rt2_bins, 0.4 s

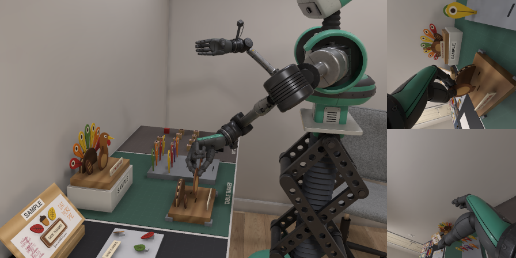R 470 -200 458, 16 99 -1, 99 -16 -5, 96, tips 15 -12 123, 21 106 124, 4 106 125, -13 107 122, -28 104 102. L 390 368 113, 4 77 -64, -100 0 -6, 0, tips 15 -41 125, 24 -53 126, 7 -54 125, -10 -42 56, -22 -42 51. Base. Camera 202 1407 589, 19 -93 -30, -98 -21 5

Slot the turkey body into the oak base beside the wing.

0 128 128 128 128 128 128 0 128 128 128 128 128 128 128 128 128 128 128 128 128 128 128 128 129 126 128 128 128 255 129 128 127 128 128 128 127 128 128 128 130 129 128 128 128 128 128 128
